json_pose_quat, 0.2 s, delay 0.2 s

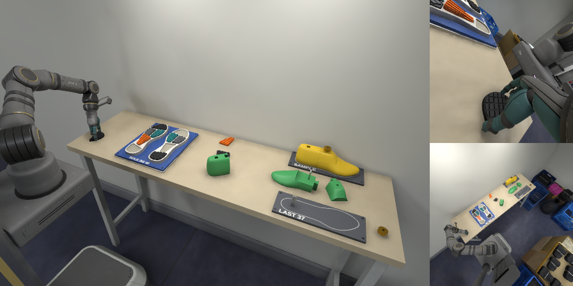R 422 146 13, 1 1 -100, -84 -55 -1, 43, tips 12 0 105, 13 76 105, 6 37 62. Base. Camera -256 -778 662, 75 35 -57, 42 -91 1
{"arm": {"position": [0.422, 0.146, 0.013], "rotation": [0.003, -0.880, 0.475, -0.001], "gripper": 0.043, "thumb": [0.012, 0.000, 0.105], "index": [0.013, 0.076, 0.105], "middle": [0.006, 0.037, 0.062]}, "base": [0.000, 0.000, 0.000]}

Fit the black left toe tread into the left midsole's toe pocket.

{"arm": {"position": [0.423, 0.145, 0.024], "rotation": [0.003, -0.882, 0.471, -0.001], "gripper": 0.028, "thumb": [0.012, 0.008, 0.105], "index": [0.013, 0.067, 0.105], "middle": [0.006, 0.037, 0.056]}}
